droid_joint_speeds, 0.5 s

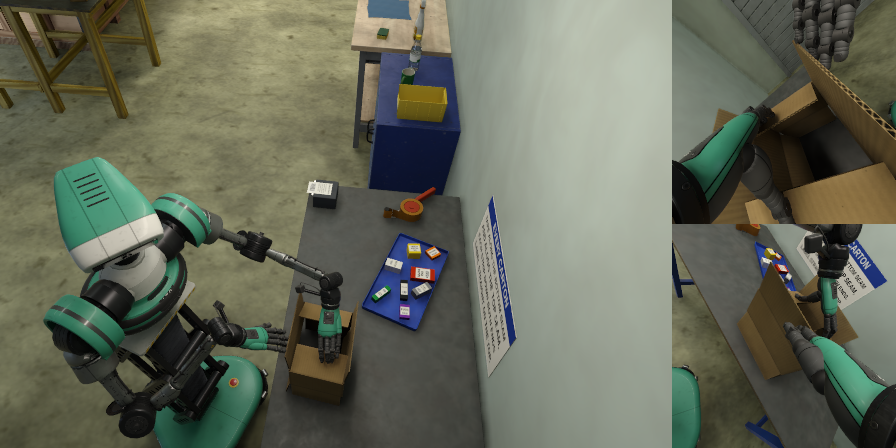R joints 30 17 -49 122 29 -92 16, 348 42 1046, -5 -6 -100, 68 73 -8, 28, tips 55 104 75, 26 144 97, 6 149 107, -15 137 105, -42 121 87. L joints 34 28 -20 80 66 -81 -56, 526 188 993, 5 -1 -100, -34 94 -2, 96, tips -1 35 104, 19 -129 108, -2 -130 109, -14 -129 106, -30 -124 85. Torso joints 402. Base. Camera 819 -486 2457, -24 60 -76, 91 41 3

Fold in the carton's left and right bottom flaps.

[-0.07, 0.06, -0.02, 0.02, -0.17, 0.23, 0.02, 0.70, 0.000, 0.000, 0.000, 0.000, 0.000, 0.000, -0.005, 0.000, -0.003, -0.005, 0.007, -0.008, 0.003, 0.003, -0.004, 0.01, 0.00, 0.00, -0.02, 0.00, 0.00, -0.01, 0.00, 0.024, 0.002, -0.002, 0.001, -0.004, -0.004, 0.008, -0.001, -0.002, -0.001, -0.002, -0.002, 0.000, 0.000, 0.000, 0.000, -0.001, 0.000, 0.001]
